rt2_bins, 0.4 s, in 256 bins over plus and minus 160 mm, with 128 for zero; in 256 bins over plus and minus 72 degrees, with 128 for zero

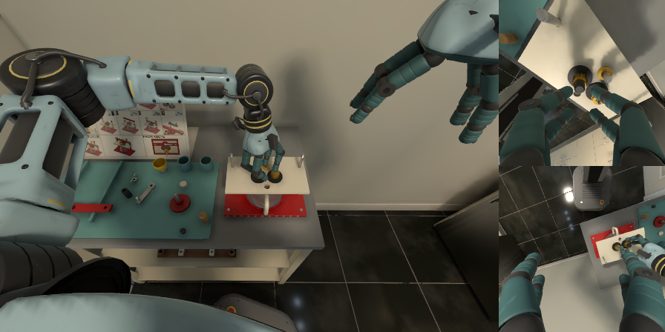R 403 -119 420, 0 0 -100, 0 100 0, 112, tips 19 -66 131, 19 66 131, -19 66 131, -19 -66 131. L 442 81 175, -8 -19 -98, 88 -47 2, 24, tips 19 20 131, 19 -20 131, -19 -20 131, -19 20 131. Base. Camera 126 23 586, 60 19 -78, 30 -95 0

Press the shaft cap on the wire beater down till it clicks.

0 128 128 128 128 128 128 0 128 128 128 128 128 128 128 128 128 128 128 128 126 127 132 143 122 127 200 128 128 128 128 128 128 128 128 128 128 128 128 128 128 128
